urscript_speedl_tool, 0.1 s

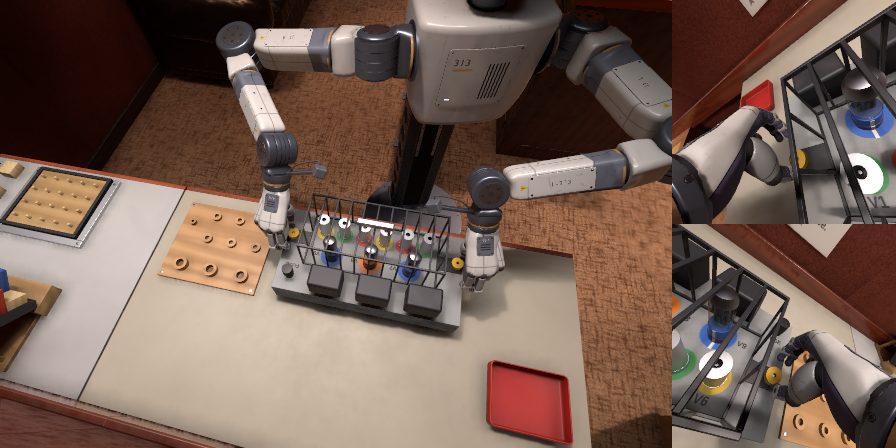R -152 771 388, 9 100 -3, -31 0 -95, 36, tips 15 22 124, 24 73 126, 6 72 125, -10 40 66, -21 39 60. L 264 770 283, 4 100 2, -3 -2 100, 45, tips 12 -12 125, 24 -72 125, 6 -73 125, -10 -40 66, -21 -39 60. Base. Camera 854, -4 88 47, 100 4 0

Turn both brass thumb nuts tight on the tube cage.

speedl(in_tool([0.000, 0.000, 0.000, 0.00, 0.00, 0.00]), a=5) # right
rq_move(200) # right
set_thumb([0.000, 0.000, 0.000]) # right
set_index([0.000, 0.000, 0.000]) # right
set_middle([0.000, 0.000, 0.000]) # right
set_ring([0.000, 0.000, 0.000]) # right
set_little([0.000, 0.000, 0.000]) # right
speedl(in_tool([0.028, -0.043, 0.000, 0.00, 0.00, 0.00]), a=5) # left
rq_move(165) # left
set_thumb([0.003, -0.020, -0.002]) # left
set_index([0.000, 0.000, 0.000]) # left
set_middle([0.000, 0.000, 0.000]) # left
set_ring([0.000, 0.000, 0.000]) # left
set_little([0.000, 0.000, 0.000]) # left
set_base([0.000, 0.000, 0.00])
